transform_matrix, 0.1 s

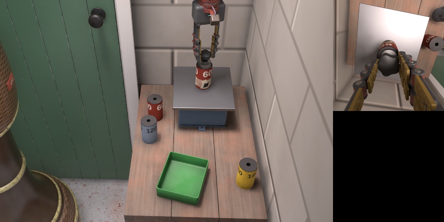R 843 33 267, 0 0 -100, -99 -10 0, 38. Camera 641 -971 976, 5 72 -69, 100 -8 -1
matrix: 0.103 -0.995 -0.002 0.843 -0.995 -0.103 0.000 0.033 0.000 0.002 -1.000 0.267; gripper: 0.038

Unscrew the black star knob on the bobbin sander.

matrix: 0.586 -0.810 0.008 0.842 -0.810 -0.586 0.000 0.034 0.005 -0.007 -1.000 0.269; gripper: 0.028
